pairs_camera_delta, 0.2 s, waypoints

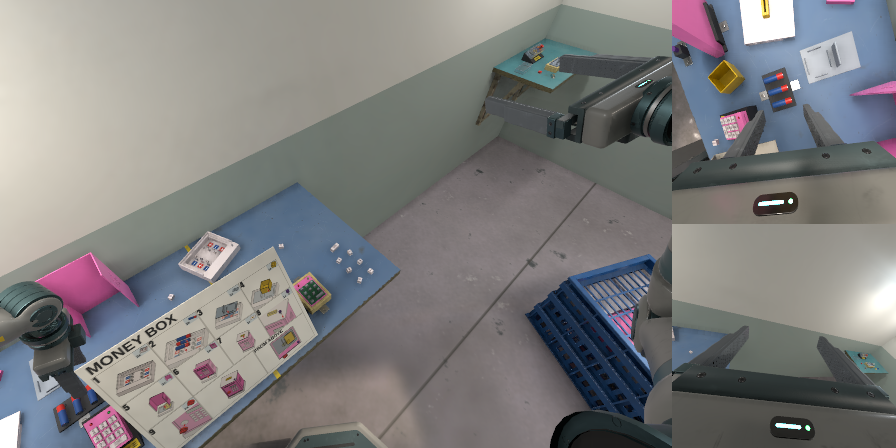R 306 -218 478, -32 -51 80, 87 -49 4, 128. L -584 344 694, -18 77 61, -53 -60 60, 71. Base. Camera 854, 0 -63 -77

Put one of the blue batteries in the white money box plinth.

L: position x=-12 y=+38 z=+13 rotation rx=+1.0 ry=-10.7 rz=-2.9 | base forward=+0 left=+0 turn_left=+0.0
